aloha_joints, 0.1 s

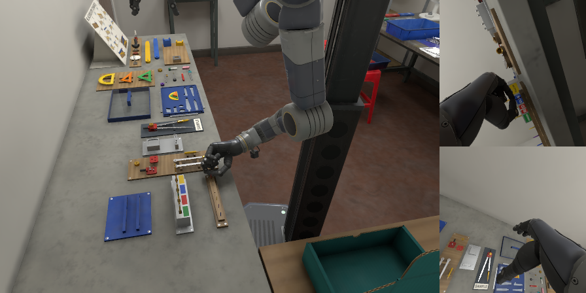R joints -77 65 53 116 -64 -98 -19, 427 -43 469, 0 0 -100, 100 0 0, 96, tips 15 -12 123, 21 106 124, 4 106 125, -13 107 122, -28 104 102. L joints -16 -10 -51 52 -79 -91 57, 260 164 38, 32 89 -32, -94 34 1, 0, tips 17 -41 107, 19 -53 108, 6 -44 74, -10 -40 66, -21 -39 60. Torso joints 766. Base. Camera 187 850 700, 5 -78 -62, -100 -7 0
[-0.274, -0.175, -0.895, 0.910, -1.378, -1.581, 0.998, 0.00, 0.017, -0.041, 0.107, 0.019, -0.053, 0.108, 0.006, -0.044, 0.074, -0.010, -0.040, 0.066, -0.021, -0.039, 0.060, -1.346, 1.140, 0.920, 2.019, -1.115, -1.714, -0.332, 1.00, 0.015, -0.012, 0.123, 0.021, 0.106, 0.124, 0.004, 0.106, 0.125, -0.013, 0.107, 0.122, -0.028, 0.104, 0.102, 0.766, 0.000, 0.000, 0.000]

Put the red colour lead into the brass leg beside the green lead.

[-0.305, -0.223, -0.810, 0.989, -1.449, -1.563, 0.946, 0.00, 0.017, -0.041, 0.106, 0.020, -0.049, 0.106, 0.006, -0.044, 0.071, -0.010, -0.040, 0.063, -0.020, -0.039, 0.057, -1.346, 1.140, 0.920, 2.019, -1.115, -1.714, -0.332, 1.00, 0.015, -0.012, 0.123, 0.021, 0.106, 0.124, 0.004, 0.106, 0.125, -0.013, 0.107, 0.122, -0.028, 0.104, 0.102, 0.766, 0.000, 0.000, 0.000]
